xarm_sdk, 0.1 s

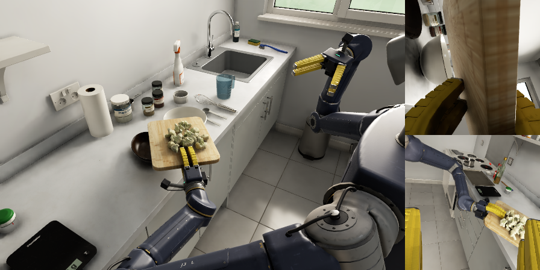R 331 -226 1324, 16 96 -24, 98 -13 14, 110. L 596 90 1061, 82 -55 15, -14 6 99, 15. Camera 47 580 1700, 55 -58 -61, -73 -69 0
right.set_servo_cartesian([330.7, -226.1, 1324.3, 150.3, -74.1, 111.4])
right.set_gripper_position(849)
left.set_servo_cartesian([596.2, 89.8, 1061.2, 81.5, -1.6, 56.5])
left.set_gripper_position(118)

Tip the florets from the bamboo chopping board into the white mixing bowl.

right.set_servo_cartesian([330.2, -226.2, 1324.5, 150.2, -74.1, 111.5])
left.set_servo_cartesian([602.9, 76.9, 1067.2, 80.5, -1.4, 54.0])
left.set_gripper_position(2)
